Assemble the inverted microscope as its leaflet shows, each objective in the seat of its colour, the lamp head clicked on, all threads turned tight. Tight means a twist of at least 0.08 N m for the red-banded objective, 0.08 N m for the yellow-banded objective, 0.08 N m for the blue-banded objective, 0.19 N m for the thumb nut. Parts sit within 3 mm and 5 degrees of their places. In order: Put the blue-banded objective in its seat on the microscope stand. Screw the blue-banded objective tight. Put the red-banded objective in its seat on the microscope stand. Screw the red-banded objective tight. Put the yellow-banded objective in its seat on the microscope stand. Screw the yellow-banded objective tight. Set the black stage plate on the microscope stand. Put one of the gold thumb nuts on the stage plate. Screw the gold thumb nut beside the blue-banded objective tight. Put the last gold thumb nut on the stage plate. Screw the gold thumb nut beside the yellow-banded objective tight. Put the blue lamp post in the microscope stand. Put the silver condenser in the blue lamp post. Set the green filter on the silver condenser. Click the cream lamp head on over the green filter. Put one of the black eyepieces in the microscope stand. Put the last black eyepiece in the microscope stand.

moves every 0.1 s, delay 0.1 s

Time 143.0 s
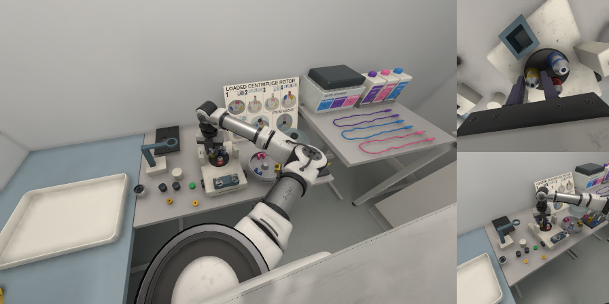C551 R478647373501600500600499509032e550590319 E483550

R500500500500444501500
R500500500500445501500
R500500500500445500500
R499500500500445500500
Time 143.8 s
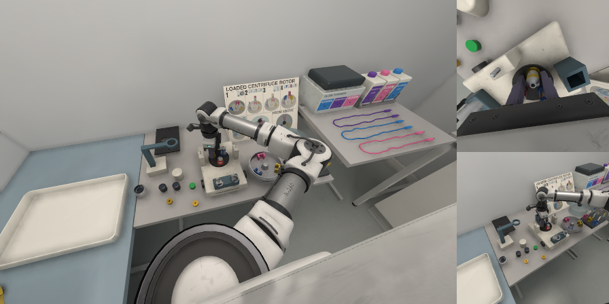C551 R477648373501600500483500599032e550584319 E483550

R500500500500444500500
R500500500500444500500
R500500500500445500500e499498501
R500500500500445500500
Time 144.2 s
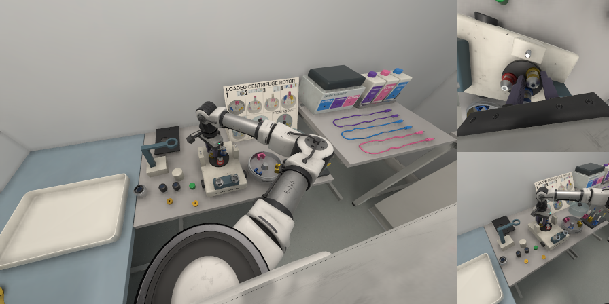C551 R477647373501600500416501554032e550582320 E483550

R500500500500445500500
R500500500500445500500
R500500500500444500500
R500500500500444500500
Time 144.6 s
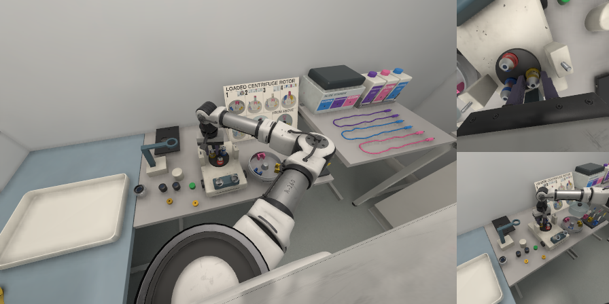C551 R477647373501600500401501485032e550580320 E483550

R500500500499447500500e500501500
R500500500499465500500
R500500500500487500500
hold
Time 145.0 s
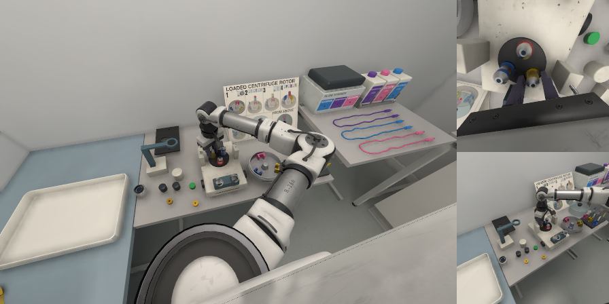C551 R477647373501600499429500430032e550580320 E483550

hold
R500500500500500500468
hold
hold
hold
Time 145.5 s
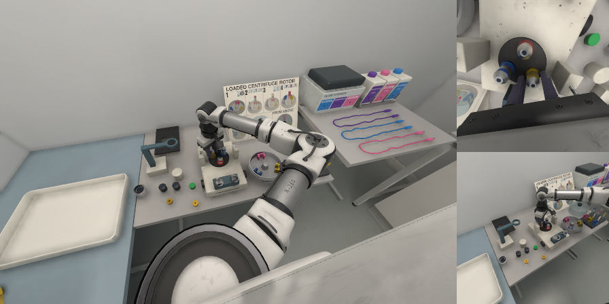C551 R478647373501600500429500430024e550580320 E483550

R500500500500503500500
R500500500500521500500
R500500500500542500500
R500500500500553500500
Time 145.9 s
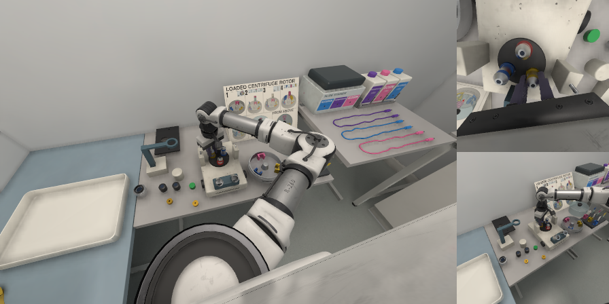C551 R477647373501600500421501439022e550580320 E483550

R500500500500555500500
R500500500500555500500e501506499
R500500500500556500500
R500500500500556500500
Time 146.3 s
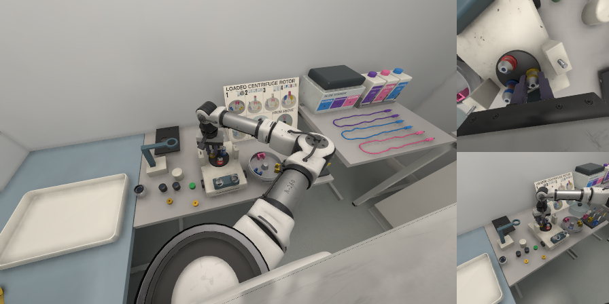C551 R477647373501600500401501515022e550581320 E483550

R500500500500555500500
R500500500500555500500e499506500
R501500500500556500500
R501500500500556500500
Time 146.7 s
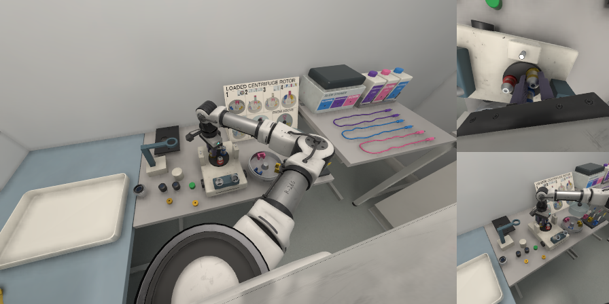C551 R477647373501600500453500588022e550583319 E483550

R501500500500555500500e500507499
R501500500500555500500
R501500500500556500500
R501500500500556500500
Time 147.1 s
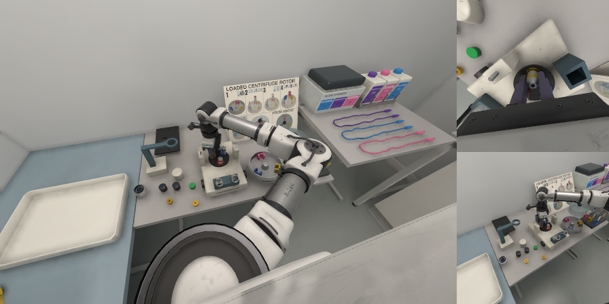C551 R477647373501600500523500597022e550586319 E483550

R501500500500555500500e500507499
R501500500500555500500
R501500499500556500500
R501500499500556500500e499509499
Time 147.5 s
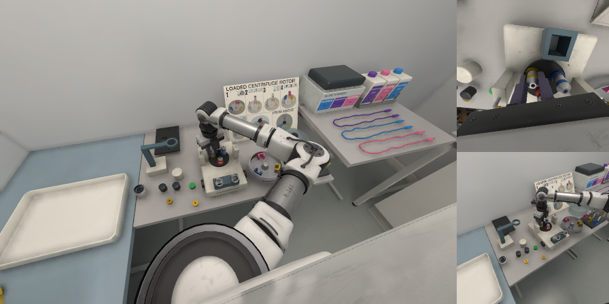C551 R477647373501600500592499539022e550588319 E483550

R501500499500555500500
R501500500500555500500
R501500500500556500500
R501500500500556500500e499511498
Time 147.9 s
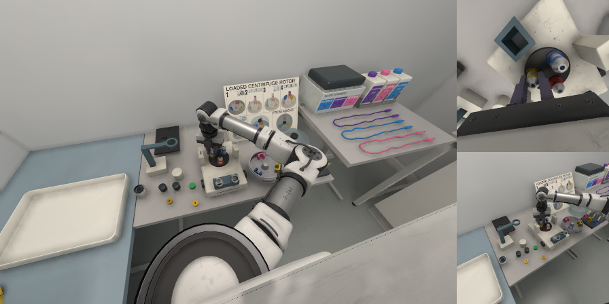C551 R477647373501600500591499459022e550592318 E483550

R501500500500555500500
R500500500500555500500
R500500500500556500500
R501500500500556500500e498513498
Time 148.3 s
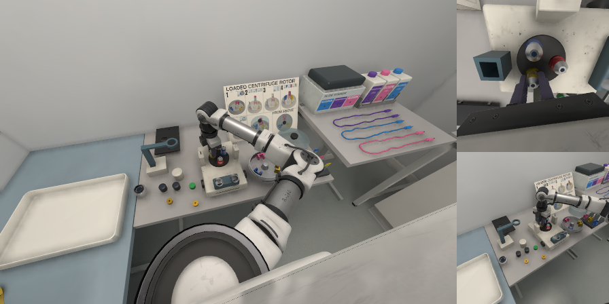C551 R477648373501600500531499405022e549596318 E483550

R501500500500553500500
R501500500500535500500
hold
R501500500500502500500
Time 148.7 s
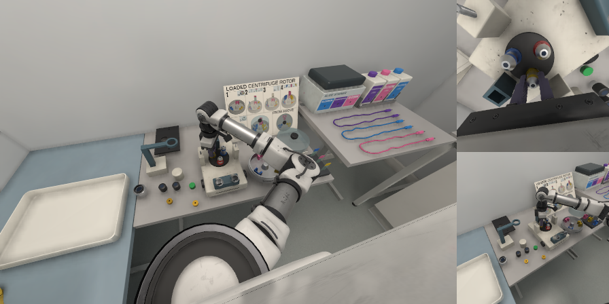C551 R477647373501600500470500405022e548600317 E483550

hold
R500500500
hold
hold
hold
R500500500500500500510
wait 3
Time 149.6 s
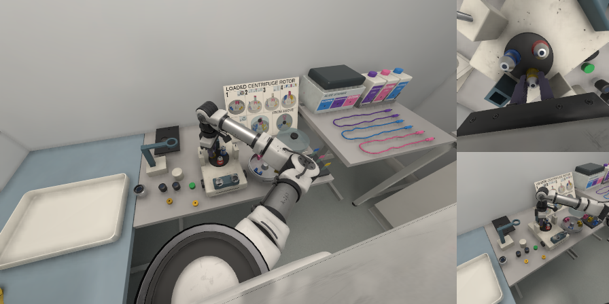C551 R477647373501600500470500405022e548600317 E483550

hold
hold
R500500500500499500500
R500500500500484500500
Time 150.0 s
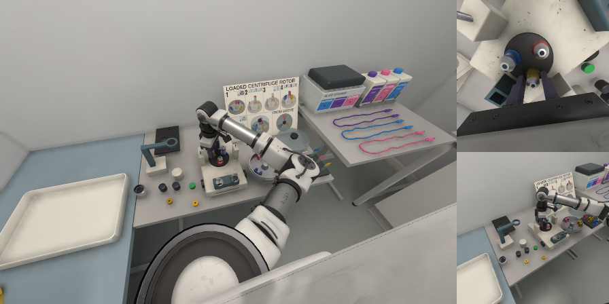C551 R477647373501600500470500405032e548600317 E483550

R501500500500464500500
R501500500500452500500
R500499500500448500500
R500500500500447500500
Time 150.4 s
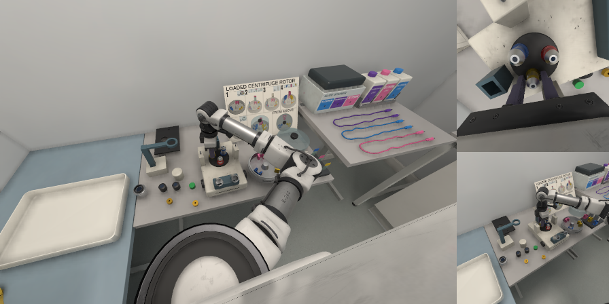C551 R477647373501600500523499403032e549595318 E483550

R500500500500448500500
R500500500500448500500
R500500500500448500500
R500500500500448500500e501496500
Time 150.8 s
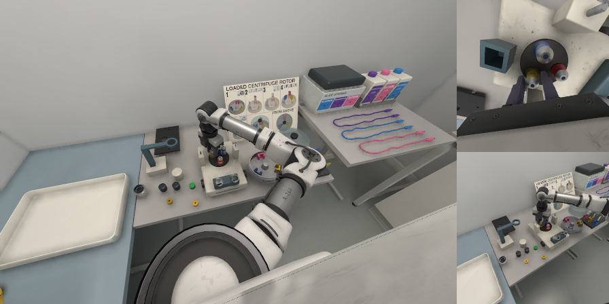C551 R478647373501600500585499448032e550591318 E483550

R500499500500448500500
R500500500500448500500
R500500500500448500500
R499500500500448501500
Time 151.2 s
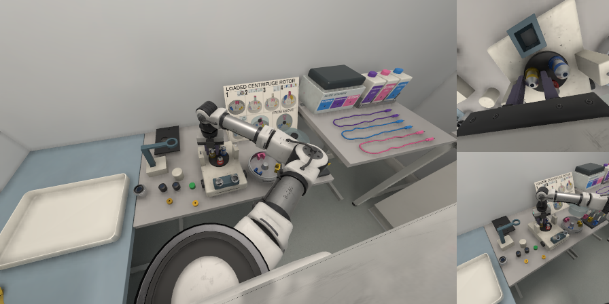C551 R478647373501600500599499513032e550589319 E483550

R500500500500448500500
R500500500500448500500
R500500500500447500500
R500500500500448500500e501496500
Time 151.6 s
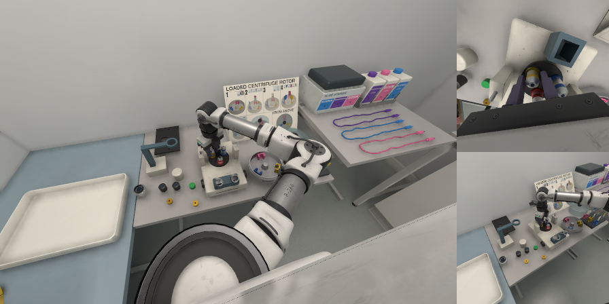C551 R477647373501600500553499584032e550585319 E483550

R500500500500448500500
R500500500500448500500
R500500500500448500500
R500500500500448500500
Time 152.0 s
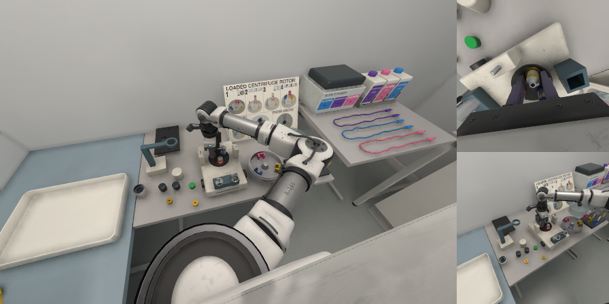C551 R478647373501600500488500599032e550583319 E483550

R500500500500448500500e500499500
R500500500500448500500
R500500500500448500500
R500500500500463500500
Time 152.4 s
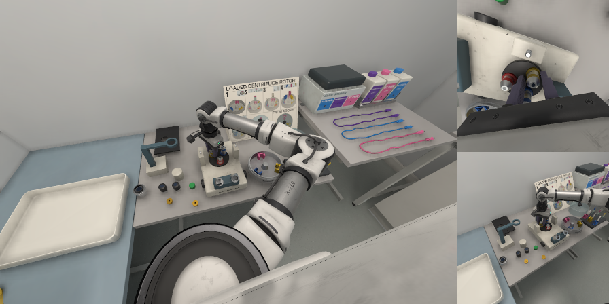C551 R478647373501600500422500563032e551582319 E483550

R500500500500484500500
hold
R500500500
R500500500500501500468
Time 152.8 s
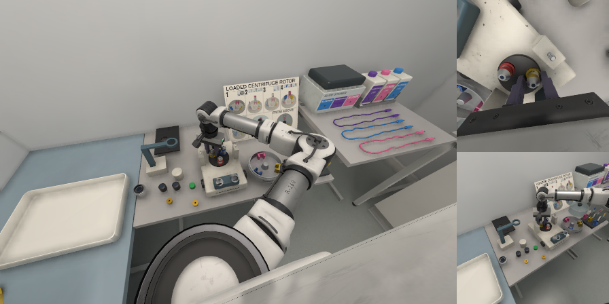C551 R478647373500600500406500533032e551581319 E483550

hold
hold
hold
hold
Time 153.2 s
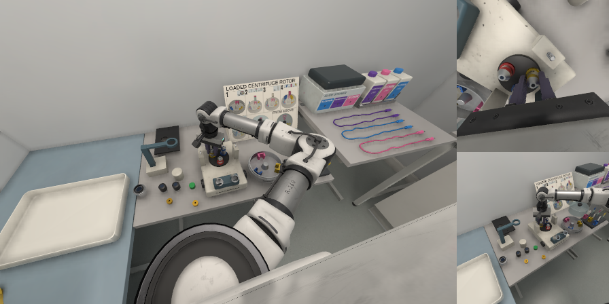C551 R477647373500600500406500534023e551581319 E483550

hold
hold
R500500500499515499500
R500500500499535499500
R500500500500547500500e501504499
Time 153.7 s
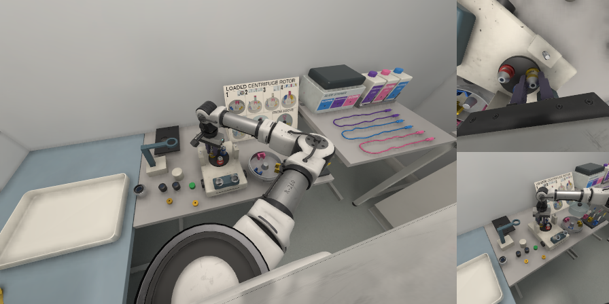C551 R477647373501600500412501548022e550581320 E483550

R501500500500550500500
R501500500500551500500e500508499
R501500500500551500500
R500500500500551500500
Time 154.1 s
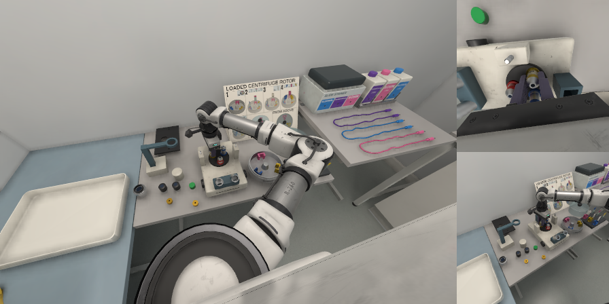C551 R477647373501600500478500597022e550584319 E483550

R500500500500551500500
R501500500500551500500
R501500500500551500500
R501500500500551500500e500507499
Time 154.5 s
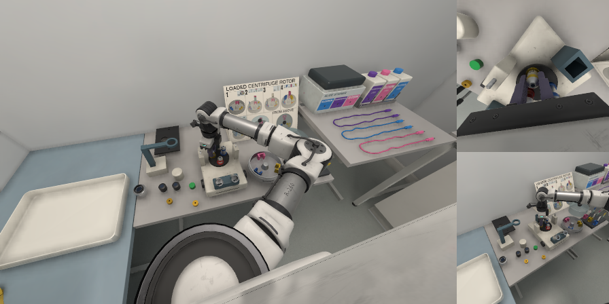C551 R477647373501600500543500590022e550585319 E483550

R501500500500550500500
R501500500500550500500
R501500500500551500500e499509499
R501500500500551500500
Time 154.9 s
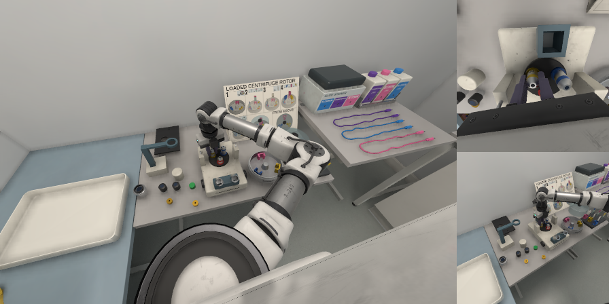C551 R477647373501600500596499528022e550589319 E483550

R501500500500551500500
R501500500500551500500
R501500500500551500500
R501500500500551500500
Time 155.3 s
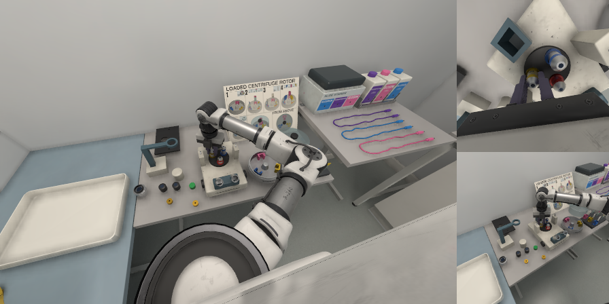C551 R477648373501600500589499454022e550592318 E483550

R501500500500551500500e499511498
R501500500500551500500
R501500500500550500500
R501500500500541500500
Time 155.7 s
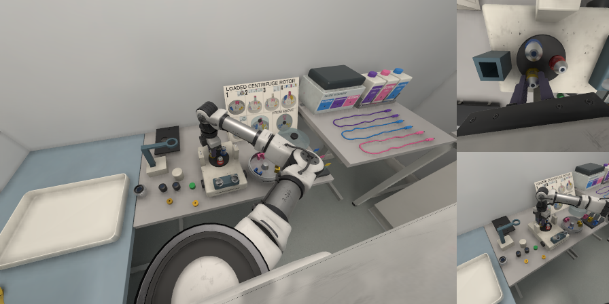C551 R477648373501600500533499406022e549596318 E483550

R501500500500527500500
R501500500500519500500
R501500500500517500500
R500500500500513500500
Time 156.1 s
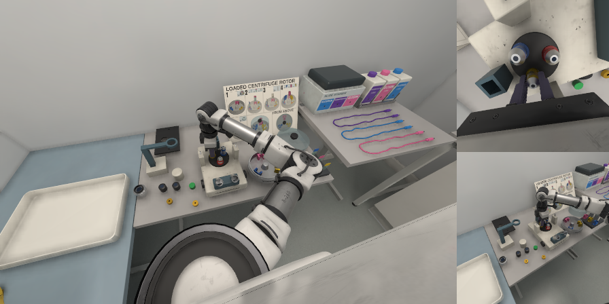C551 R477648373501600500504500400023e549597318 E483550

hold
hold
R500500500500501500538
hold
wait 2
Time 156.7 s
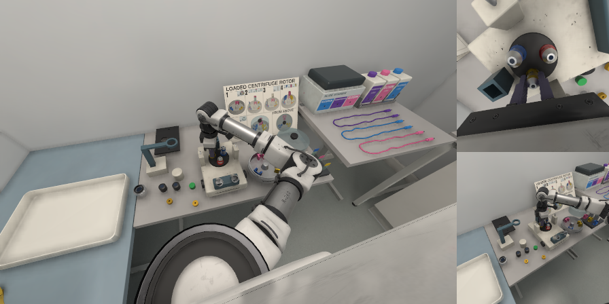C551 R478648373501600500496500400022e549597318 E483550

hold
hold
hold
hold
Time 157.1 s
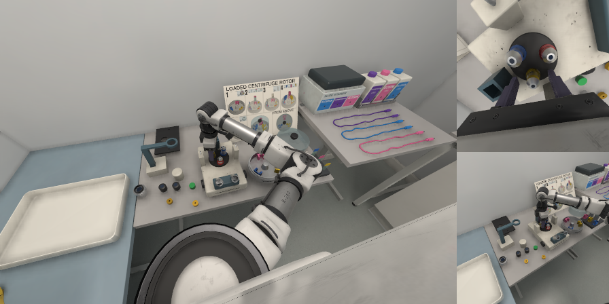C551 R478648373501600500495500400060e549597318 E483550

R500499500
R500493500
R500484500
R500474500
R500467500e502474505
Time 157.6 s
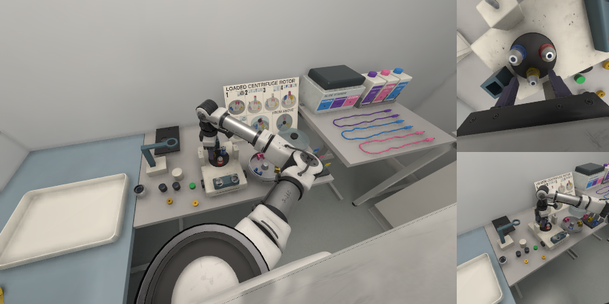C551 R478644373501600500495500400060e549596318 E483550

R499468499e503471504
R499473499e501478503
R500481500e500485502
R500488501e501485501
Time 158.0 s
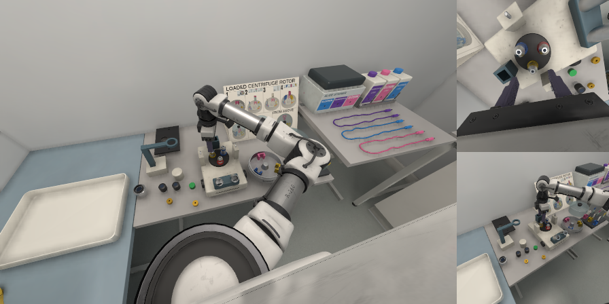C551 R477630373501600500495500400060e550584320 E483550

R500493500
hold
hold
hold
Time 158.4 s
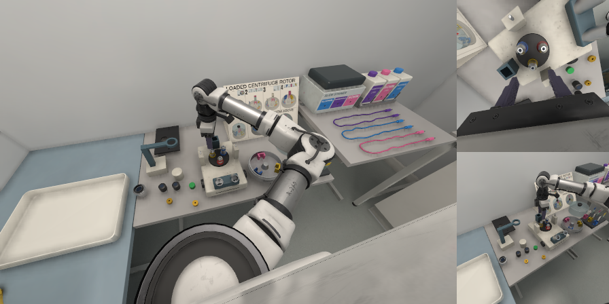C551 R478627373501600500495500400060e550581320 E483550

R496496502500499500540
R491490505
R479482511500498499500
R467477517500497498500
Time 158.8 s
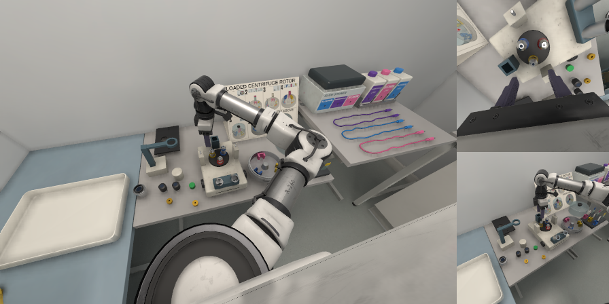C551 R475624374501600500496500400066e548580321 E483550

R459477520501497498500e461466525
R458481521501496498500
R457486522501496498500
R455492522500496498500
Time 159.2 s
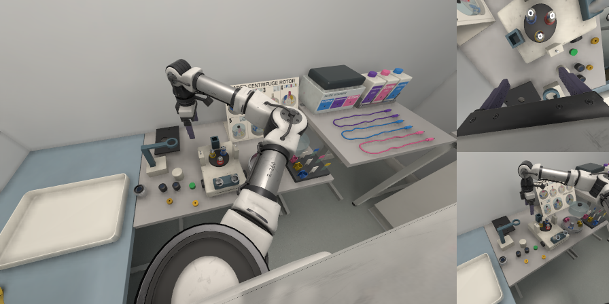C551 R455615384505600501502500400100e527568334 E483550

R454498522501496498500
R455505521501495498500
R456514519501495498500
R458521518501495498500
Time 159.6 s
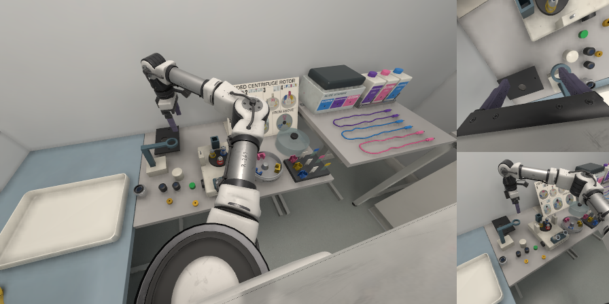C551 R438615392508600501508500400100e510566339 E483550

R460529515500495498500
R463534511500496498500
R466538506501496498500
R469541503501496498500
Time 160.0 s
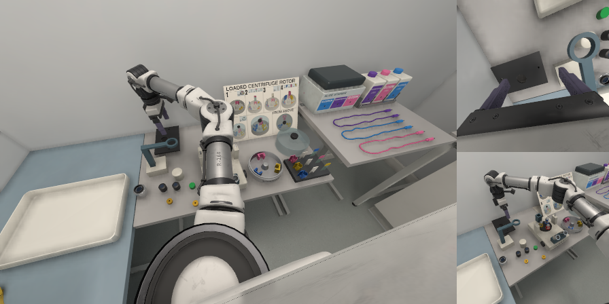C551 R421628398511599501515500401100e489571341 E483550

R473544500501496498500
R477545497501496498500
R484542496500496499500
R491536497500497499500
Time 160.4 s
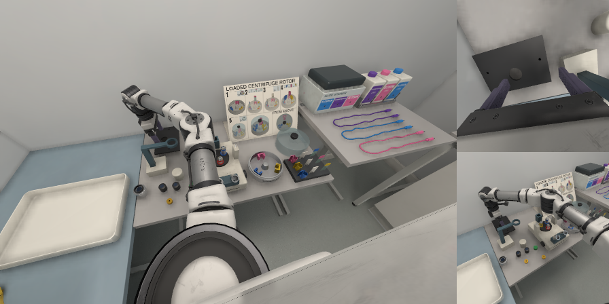C551 R410646397514599503521500402100e474579340 E483550

R497527498
R500518499
R500509500
hold
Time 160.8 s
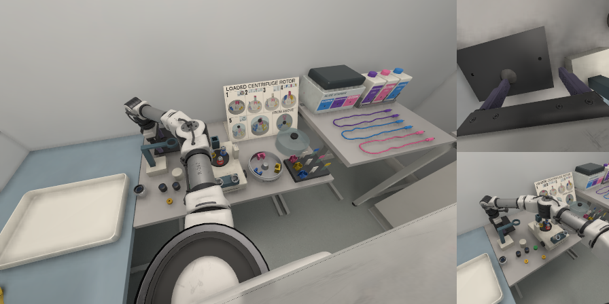C551 R409657396515599503523500403100e470586339 E483550

R500500500
hold
R501501500
R502506500501500499500
R503512501
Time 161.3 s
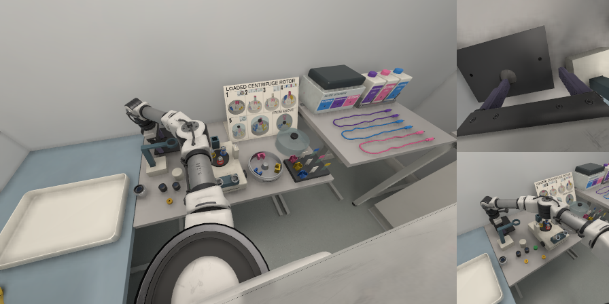C551 R409657396515599503523500403100e470586339 E483550

R503515501501499499500
R503515501
R502512500
R501508500
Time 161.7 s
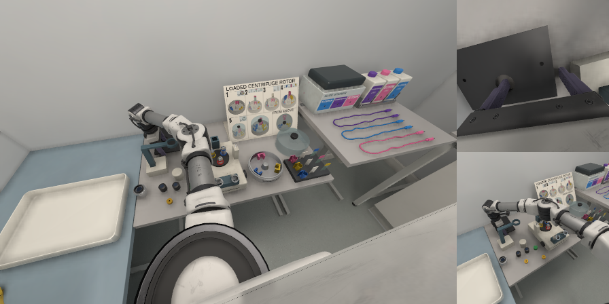C551 R410664397516599505524501403100e470589338 E483550

R501504500
hold
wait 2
R500500501500500500460
R500500501500500500460
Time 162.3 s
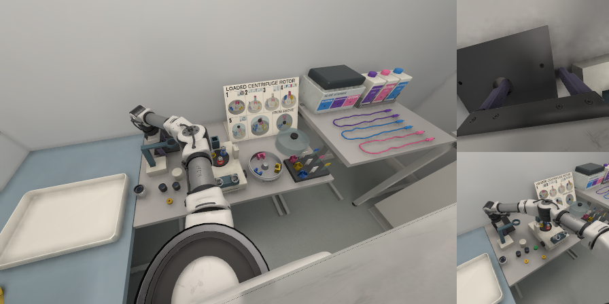C551 R410665397516599505524501403100e470590338 E483550

R499500500500500500460
hold
hold
hold
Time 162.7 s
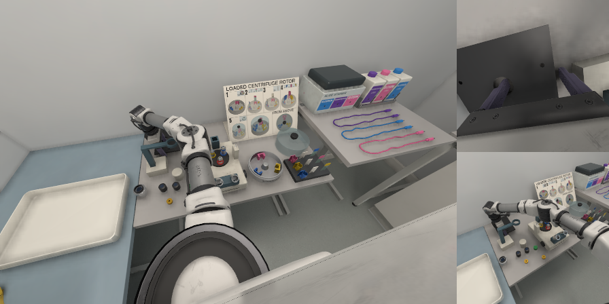C551 R410665397516599505524501403100e470590338 E483550

hold
hold
R500500500500500500460
R500500500500500500460
